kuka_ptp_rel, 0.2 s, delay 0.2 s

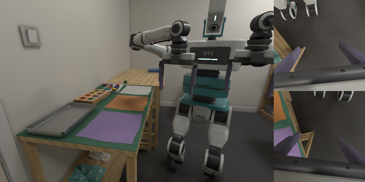R joints 107 28 -89 99 -74 96 -108, 430 -93 171, 0 0 -100, 0 100 0, 128. L joints 116 48 -93 121 114 -95 74, 350 175 183, 0 0 -100, 0 100 0, 128. Torso joints 267. Base. Camera 1030 69 357, -81 -50 -31, -53 85 -1

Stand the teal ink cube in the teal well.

SET_base({forward 47.2, left 0.0, turn_left 0.00})
